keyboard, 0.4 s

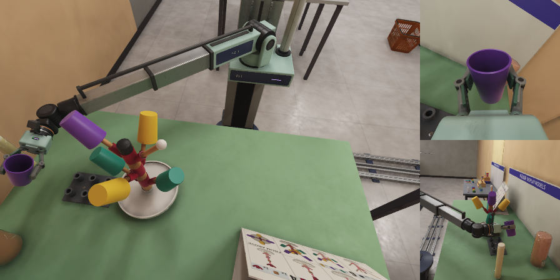R -565 579 281, 1 -2 -100, -88 -47 1, 61. Base. Camera 815, 2 82 58, 100 -2 0

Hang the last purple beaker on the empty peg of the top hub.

> d39 r53 s3 k3 q4 j16 x3
